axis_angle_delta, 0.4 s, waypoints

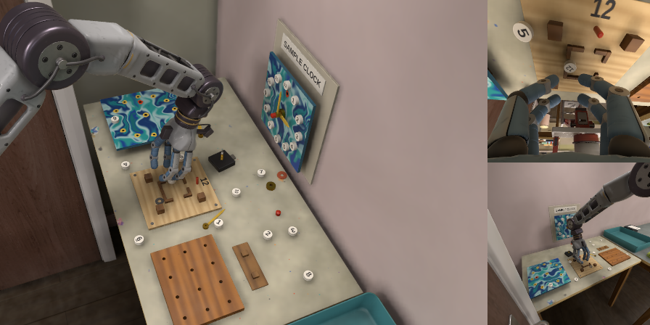R 811 186 864, -40 -6 -91, 17 -99 -1, 28, tips 18 -22 146, 18 22 146, -18 22 147, -18 -22 147. Base. Camera 630 -572 1723, 32 60 -73, 91 -40 7

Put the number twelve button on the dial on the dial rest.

position: 0.1 -0.2 -2.8; rotation: -0.85 -0.39 -0.37 0.3; thumb: 0.0 -0.1 0.0; index: 0.0 0.0 0.0; middle: 0.0 0.0 0.0; ring: 0.0 0.0 0.0
base: 0.0 0.0 0.0
